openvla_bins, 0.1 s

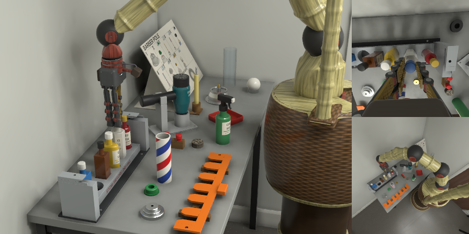R -189 5 1681, 2 91 42, 30 -40 87, 26. Camera 874, -2 -91 -42

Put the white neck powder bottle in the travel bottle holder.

128 130 129 128 128 128 3
